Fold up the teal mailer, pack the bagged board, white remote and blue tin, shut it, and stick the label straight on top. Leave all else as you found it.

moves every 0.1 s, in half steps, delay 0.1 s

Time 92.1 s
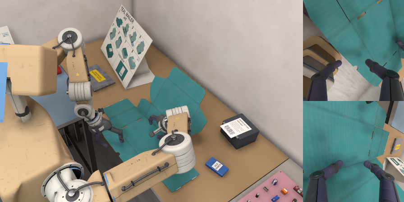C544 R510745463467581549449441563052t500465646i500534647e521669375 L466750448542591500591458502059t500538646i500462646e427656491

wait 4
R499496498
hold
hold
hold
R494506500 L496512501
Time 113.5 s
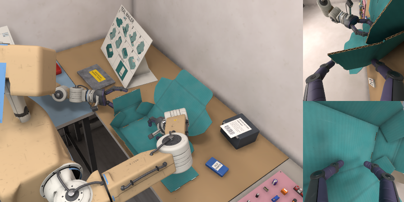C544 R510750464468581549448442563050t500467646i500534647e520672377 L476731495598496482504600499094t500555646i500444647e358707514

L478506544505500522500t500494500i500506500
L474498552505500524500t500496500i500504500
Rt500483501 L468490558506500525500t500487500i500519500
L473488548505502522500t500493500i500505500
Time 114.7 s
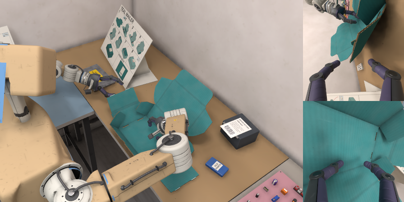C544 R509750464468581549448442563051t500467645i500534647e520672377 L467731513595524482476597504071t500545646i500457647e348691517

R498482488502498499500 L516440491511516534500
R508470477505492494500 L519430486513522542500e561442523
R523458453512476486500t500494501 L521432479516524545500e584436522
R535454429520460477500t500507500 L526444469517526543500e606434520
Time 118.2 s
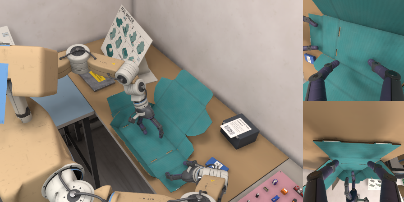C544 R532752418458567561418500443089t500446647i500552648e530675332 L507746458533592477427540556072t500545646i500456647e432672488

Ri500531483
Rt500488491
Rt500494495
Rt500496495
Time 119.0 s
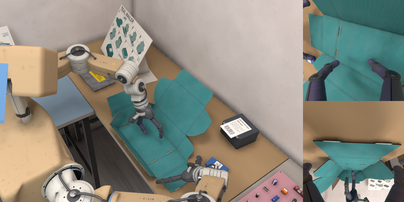C544 R532752418458567561418500443126t500399627i500600630e530675333 L507746458533592477427540556072t500545646i500456647e432672488

R481520518 L494524495
R481516520 L495520497
R480510523 L496512499
R480504525 L498512499t500502500
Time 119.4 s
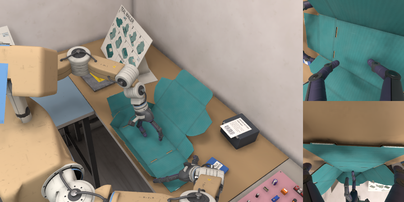C544 R529756421458567561418500443126t500399626i500600630e530678336 L507750458533592477427540556071t500543646i500456647e432674488

R479500527
R476498532 Lt500504500
R472496540i500502498 Lt500505501
R468494545i500503498 L498510499
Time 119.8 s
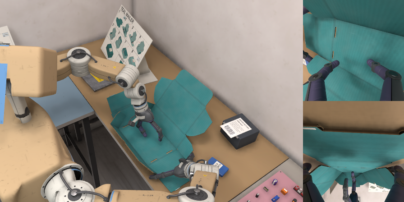C544 R525757427457567561418500443126t500398626i500601630e531679340 L507750458532592478427539556070t500542645i500456647e433674487

R466494546
R465494544i500503498 Lt500506501
R470494538
R474492531 Lt500507502
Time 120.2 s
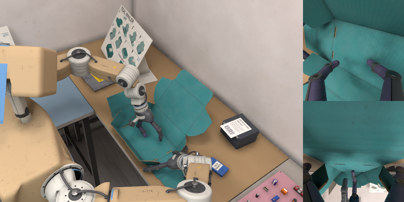C544 R519757436457567561418500443126t500398626i500604627e530680346 L507750458532592478427539556070t500542645i500456647e433674487

R480490523i500499501
R484484517t500501500i500498501 Lt500508502
R488478514i500497502
R489472512i500496502
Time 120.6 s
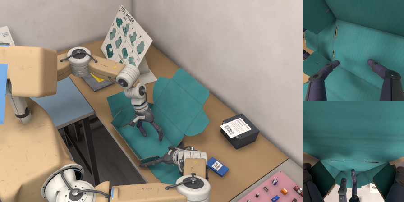C544 R516756440458567561418500443126t500398626i500605626e530681349 L507750458531592478426538556072t500544646i500456647e433674487

R492470509i500498501
R494470506 Lt500505500
R495470506i500502498
R495474506t500499500i500503498 L497508497
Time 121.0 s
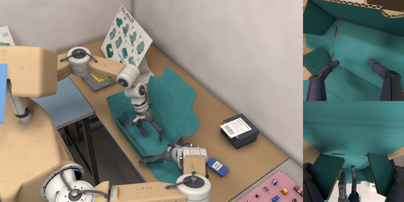C544 R515752441457567561418500443126t500400627i500599630e530678348 L507749458531593479426538556073t500545646i500456647e433674486

R497480505i500504497 L497494497
R497486503t500499499 L496474499
L492448507t500502500
L484428515t500497500
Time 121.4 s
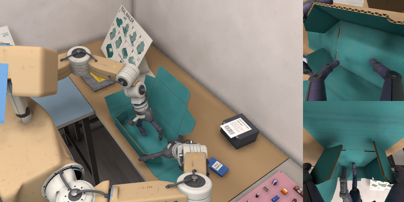C544 R515749442457567561418500443126t500399627i500602629e530676348 L507746458532592478427539556077t500550647i500456647e432671488

L472418532497500497500t500495500
Rt500498499i500502499 L462412547497500497500e459452544
L455414560496500495500e447454552
Rt500498499 L448422570494500494500e434462558
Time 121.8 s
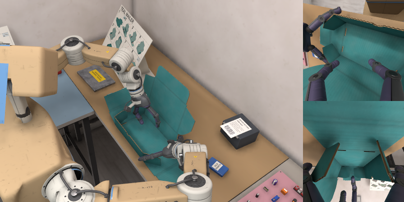C544 R515749441458567561418500443126t500399627i500604628e530676348 L502732464534591477428542555073t500546646i500456647e426664495

Ri500498501 L436422586488498489500
L426428600485496484500
Ri500498501 L418440609483494478500
L420460608481488472500t500510499i500490500
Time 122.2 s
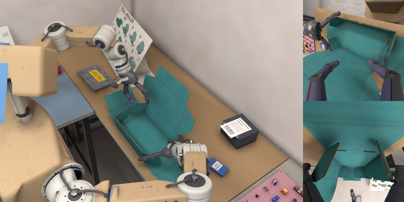C544 R515749441458567561418500443126t500397626i500603628e530676348 L491715481543586471431552551073t500545647i500456647e407659510

Rt500501500 L420482608479476467500
L425498602479468465500t500507500
L437504582479468467500t500502500
Ri500501499 L456504555484474476500e404536500
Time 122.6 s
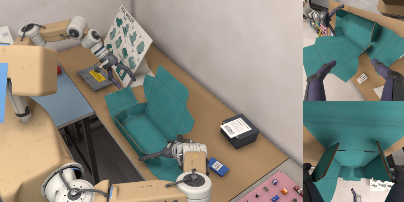C544 R514749442458567561418500443126t500399626i500602629e530676348 L473710506569566470440575529091t500555646i500447647e368673522

L477502528492486488500
hold
hold
Rt500499499i500502498
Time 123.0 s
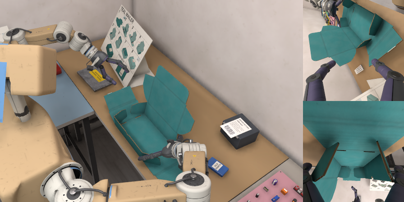C544 R514749442458567561418500443126t500399627i500601629e530676348 L469711512576559473444581519091t500554646i500446647e361674522

hold
hold
R501498496 L500496494
Rt500498499
Rt500498498i500503497
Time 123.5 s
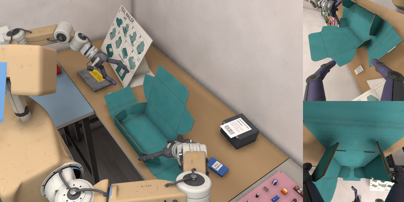C544 R515749441458567561418500443126t500399627i500601629e530676348 L470711512576559473444581519091t500554646i500446647e361674522

hold
hold
Ri500504497 L487516521496490489500
Ri500504496 L475538541494480475500
Ri500504497 L469552541491478465500
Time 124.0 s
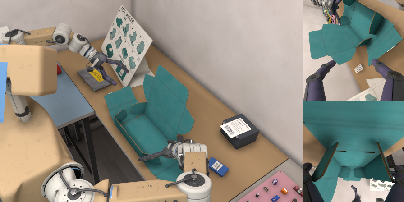C544 R515749441458567561418500443126t500400627i500603628e530676348 L468714515580554476448584516092t500554646i500446647e359676521

Rt500497497 L470556526491484463500
Ri500502498 L476562511492490459500
Rt500496497 L482562501492496459500
Rt500496496i500498501 L488552493493498464500
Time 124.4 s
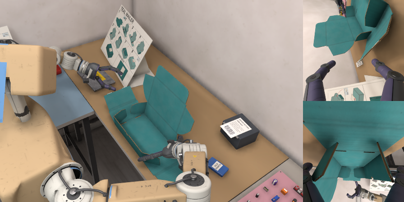C544 R515749441458567561418500443126t500400627i500604627e530676348 L463727520595527481474596505092t500555646i500446647e345687517

Rt500496496 L495542483495498470500
Rt500496496i500501499 L507532469497498476500
L518524457496500480500
Rt500495495 L528514449498500488500
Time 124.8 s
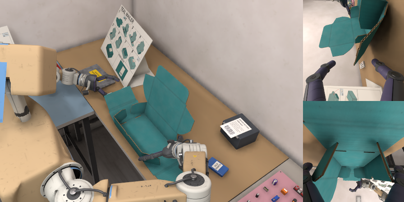C544 R515749441458567561418500443126t500400627i500602629e530676348 L464734516598511481490599502092t500555646i500446647e347695516

R498498499t500495495 L533506444e534526502
R491498505 L533502444
R485498513t500494494 L531500451t500502500i500498500
R482498516 L519494467499500498500
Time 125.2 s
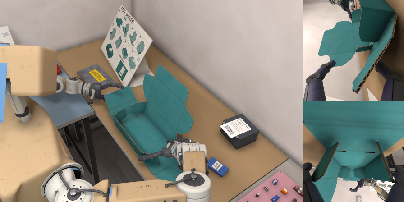C544 R514749442458567561418500443126t500400627i500602628e530676348 L471736505598507481493600502092t500555646i500446647e352700516

R484498515t500500499i500496503 L509486481498500494500t500502500
R486498510t500503502i500493505 L504480486499500490500
R494498506t500504503 L504478484498500488500
R496498501t500505505i500495504 L504478480498500486500
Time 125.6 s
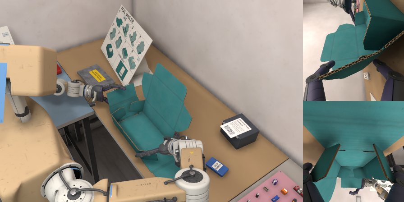C544 R511748445458567561418500443126t500401628i500598631e530677351 L473733501598502481498600501097t500558646i500444647e354703515

R498496499t500505504 L506480477497500482500
Rt500504503i500497502 L504484480495500485500
R499494498i500496502 L504488484497500490500t500498501
R499494496t500503502 L503490489498500494500
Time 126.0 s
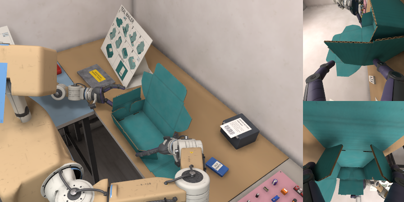C544 R511748445458567561418500443126t500405631i500595633e530677351 L474729497598491482509600499097t500558646i500444647e356707514

R501494496t500503502 L503494491499500496500
R501494496t500504503i500497502 L501494491499500496500t500497500
Ri500497502 L502494493
Ri500496503
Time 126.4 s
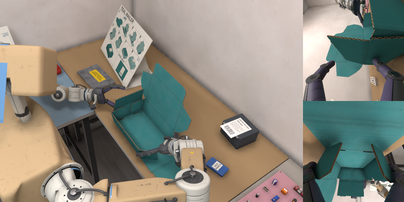C544 R511748445458567561418500443126t500407633i500594634e530676350 L474729496598489482511599498095t500557646i500444647e357708513

Rt500504503i500494504 L502496493499500498500
Ri500493504 L501496491499502496500
Rt500505503i500492504 L503494489498502494500
Rt500506504i500491505 L507494483498500492500
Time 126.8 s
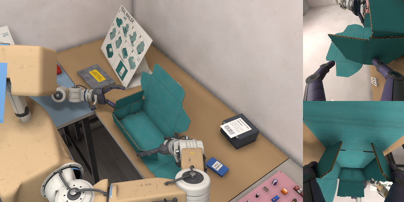C544 R512748445458567561418500443126t500408634i500592635e530676350 L475728496598488482512599499095t500556646i500444647e357709513

Rt500507504i500490505 L508494479498500492500t500494500i500506500
Rt500508505i500487507 L508496479496502493500t500488500i500512500
Rt500508505i500485508 L507496481i500512500
Rt500508505i500484508 L508498485496502499500t500492500i500511500
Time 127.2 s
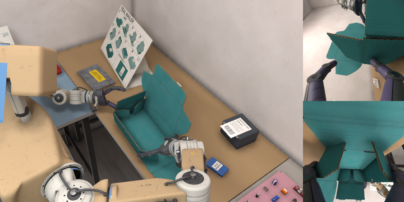C544 R512748444458567561418500443126t500410635i500591635e530676349 L476728494597485482515599499079t500548646i500452647e358710512

Rt500509505i500485507 L507502488496502501500t500496500i500505500
Rt500510506i500484508 L507506488t500497501i500504500
Rt500511506i500483508 L507508488497504503500t500504501i500507500
Ri500482508 L509510487t500495500i500517498
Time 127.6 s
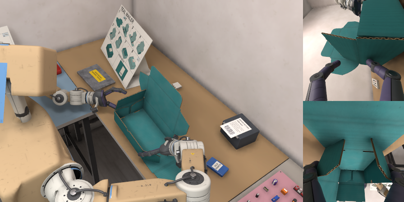C544 R512748444458567561418500443126t500413637i500587637e530676349 L476729494597486482514599499064t500540645i500460647e359711512

Rt500512506i500481508 L509510487496502501500t500500501i500499500
Rt500513506i500480508 L509510487496502501500
Rt500513506i500479508 L507510488
Rt500514507i500479508 L507506488498504501500
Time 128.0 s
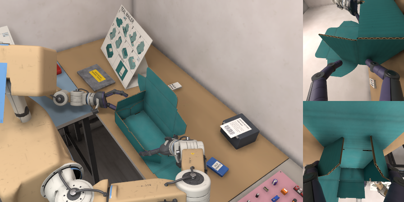C544 R512747444458567561417500444126t500415638i500582639e530676349 L477732494598489483511599500060t500539646i500462647e359711512

Rt500515507i500478508 L506504486i500499500
Rt500516507i500477508 L507500488t500502501
Rt500517507i500476508
Rt500518507i500474508 L505498488495502497500
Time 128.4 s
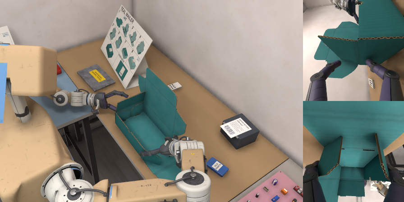C544 R512748444458567561417500444126t500415638i500582640e530676349 L477734494598491482510600500063t500540646i500460647e360712512

Ri500472509
Rt500519508i500471509
Rt500520508i500469509
L507496488498502499500t500506500i500494500
Rt500522508i500466509 L510496486504504507500t500507500
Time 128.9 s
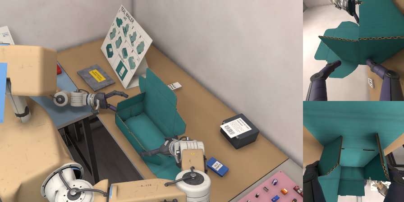C544 R512748444458567561417500444126t500416639i500582640e530676349 L477734494598491482510600500064t500541646i500460647e360712512

L514496485513504517500t500507500
Rt500521508i500468509 L518500484521504527500e515460523
L520504483526502532500e522458523
Rt500520508i500469509 L518508482527502527500
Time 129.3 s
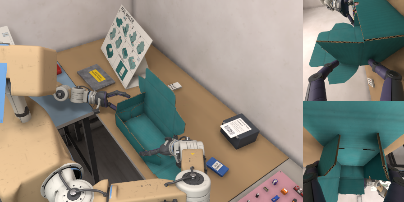C544 R512748444459567561417500444126t500416639i500581640e530676349 L479735492598508481494599513074t500546646i500455647e361704516

L513508481525504522500t500502500i500501500
Ri500470509 L511510482525508522500t500491500i500513499
Rt500519508 L511510482525514526500t500481499i500526497
L512514484524524532500t500473496i500538492
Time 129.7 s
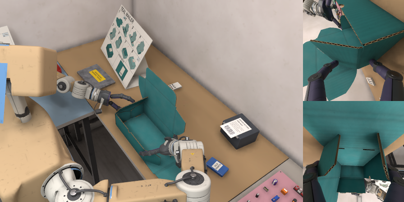C544 R512748444459567561417500444126t500416639i500581640e530676349 L482736490595525483481593531076t500547646i500455646e363700518

Rt500514506i500478508 L512514484522534539500t500470494i500538489
Rt500505502i500493503 L510512484519534540500i500526492
Rt500499499i500501499 L510510484514530538500t500484497i500508498
R490496507t500497498i500503499 L509510487511528536500t500493499i500496502
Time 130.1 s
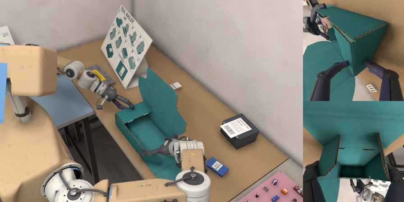C544 R512748444459567561417500444126t500415638i500583639e530676349 L483740489579555472465577553031t500532644i500484641e376688521

Rt500496497i500505498 L507510489509524535500t500499501i500494503
R490496507t500488491i500515493 L508512491509522535500t500501500i500500501e586456486
Rt500486490i500518490 L506514492509520535500t500502500i500505498e586456480
R495498504t500488490i500516489 L505512494508516533500t500501500
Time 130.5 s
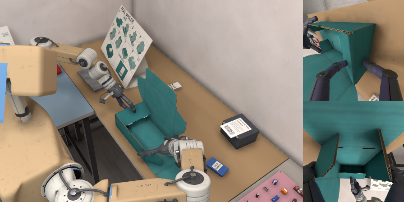C544 R511748445458567561417500444126t500406632i500591635e530677350 L484742488560572465459566563036t500531644i500478644e387681520

R497498503t500493494i500509492 L501512498508514533500t500497501i500500502
Rt500494494i500504496 L500510500507514531500t500495501i500500503
R496496501i500501498 L500508500509512531500i500501502
Ri500500499 L500508500515508529500i500506499
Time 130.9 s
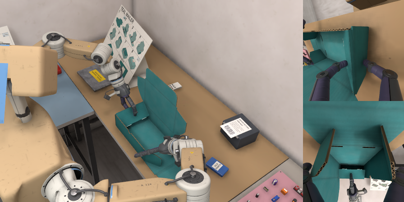C544 R511748445458567561418499443126t500398627i500608624e530677350 L484745488536586464453550572036t500530645i500477645e407672512

Ri500498502 L500508500520504525500t500497500i500508498
Ri500499501 L498508501521502521500t500497500i500508499
Rt500495494 L496508501518502519500t500495500i500507499
Ri500497502 L497510503515500514500t500494499i500507499
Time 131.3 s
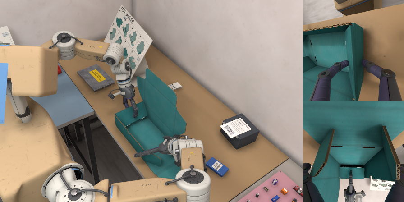C544 R511748445458567561418500443126t500398626i500606626e530677351 L484748488519595474448532579028t500527645i500483644e418667504

Rt500495494i500497502 L495510504511500507500t500493499i500508498
L495508504507500504500t500492498i500509497
L493508504506500505500i500511497
L493508504506500505500t500493498i500513496
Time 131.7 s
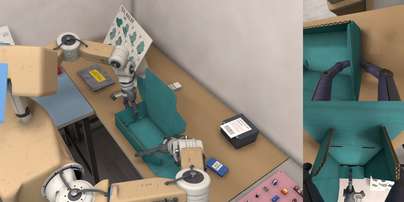C544 R511748445458567561418500443126t500399627i500601629e530676351 L484749489514597480447524581021t500522644i500485644e421667501

L493506504507500504500i500514496
L493506504507500504500t500493499i500515495
Rt500493493 L493506504507500504500t500492498i500516494
Ri500502498 L492506507506498505500t500491498i500517494
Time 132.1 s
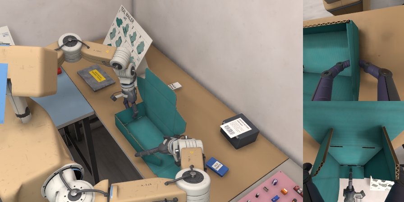C544 R511748445458567561418500443126t500399627i500601629e530676351 L484750489511598484447519582015t500520644i500488644e423666499

L494504506506498505500t500491498i500518493
L493504504t500491497i500519492
L494504502502500501500t500490497i500521491
Ri500503497 Lt500489496i500521490
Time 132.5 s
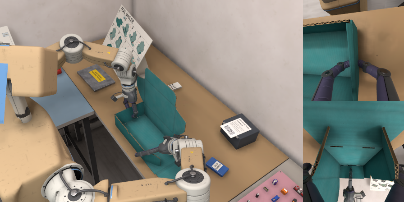C544 R511748445458567561418500443126t500399626i500601630e530676351 L483750490508599488446515583010t500517644i500490644e425666497

Lt500488496i500522490
Ri500504497 Li500522489
Ri500505496 Lt500487495i500523488
L493504504494500495500t500486494i500524487
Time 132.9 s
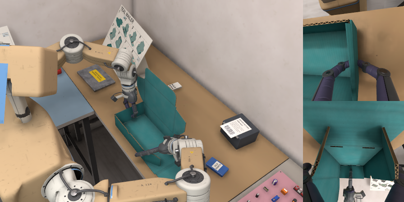C544 R511748445458567561418500443126t500399626i500602628e530676351 L483750490508599488446514583008t500516644i500491644e425666497

Rt500493493i500499500 L493502504489500491500
Ri500499501 L493502504484500488500t500484494i500527485
L493500504479500487500i500528484
L493500504477500486500t500484493i500529482
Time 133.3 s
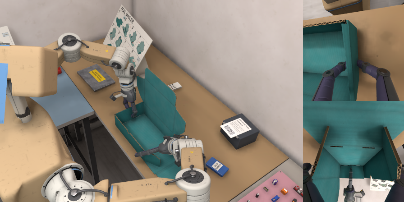C544 R511748445458567561418500443126t500398626i500602629e530676351 L483750490513598482447522582007t500515643i500491644e421667501

L493500504479500486500t500484493i500531480
L495500504479500486500t500484493i500533479
R499498496i500499501 L495500504477498486500t500483493i500534478
R509500483498500499500e501494498 L494500502477498486500i500535476
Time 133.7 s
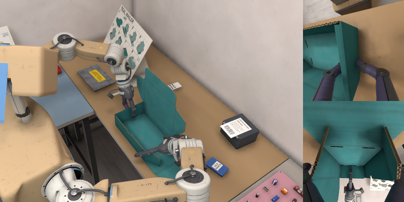C544 R511748446458567561418500443126t500398626i500603628e530676351 L483750491522592468450538577006t500513642i500491645e414671508

R522504464495502497500t500494494i500499501e504488486 L494500502481500485500t500483492i500536474
R534506446494502495500t500498497 L496498499486500490500i500537473
R540508438492502494500t500500499 L498498499490500495500
R537506443493502496500t500500499
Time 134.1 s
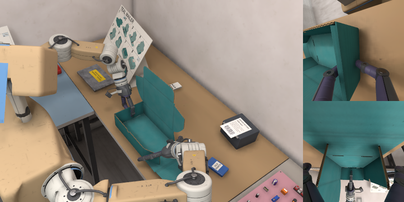C544 R515749439460570559417500444126t500399627i500602629e530674346 L482750491529585457453552571004t500512642i500491645e408675512

R527504458494502495500t500498499 Lt500489496i500529480
R514502477t500498499 Lt500495500i500521487
Lt500499501i500517490
hold
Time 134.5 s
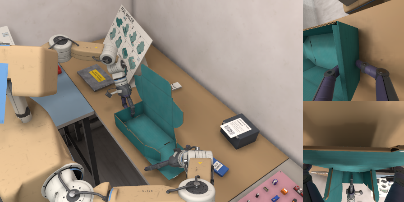C544 R522750430463573557417500445126t500398626i500602629e531673340 L483750491530584455454554570004t500513643i500492645e408676512

Lt500494498i500521487
Lt500491497i500524484
Lt500488495i500528481
R498496501 Lt500490496i500526482
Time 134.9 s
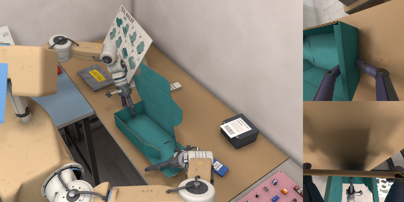C544 R522750430462573557417500445126t500398626i500602629e530673340 L483750491530584455454554570004t500513643i500493645e408676512

Lt500493498i500523485
Lt500498500i500517490
hold
Lt500495499i500521487
Lt500491497i500524484
Rt500512510i500487508 L497498497507500504500t500487495i500529479
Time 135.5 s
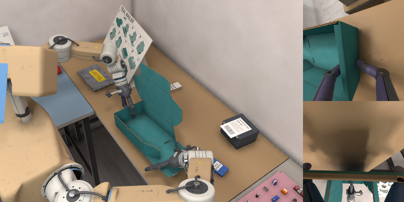C544 R522750430462573557417500445126t500398626i500602629e530673341 L483750491530584455454554570005t500514643i500493645e408676512

R499496496 L498498494523500514500t500485494i500532476
R501494491t500512510i500489507 L501500491539500526500t500487495i500531478
R506492486t500500499i500491506 L505500488553500536500t500491497i500525483
R507492483498500501500t500497498i500486509 L503500491550500533500t500495499i500513493
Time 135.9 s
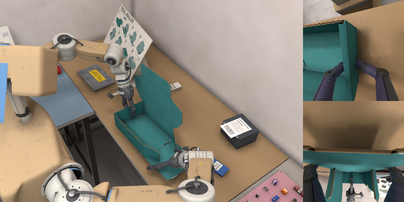C544 R522750429463573557417500445126t500411637i500590637e531673340 L483750491518595473448533579003t500513643i500494644e414671507

R509492483i500486508 L500500494534500521500t500499500i500499501e562478429
R508490485498500499500t500499499i500486506 L496500499515500508500t500501499i500497501
R506490486i500488503 L494500502t500503499i500496501
R505492488i500490501 L494498502t500504500i500497500
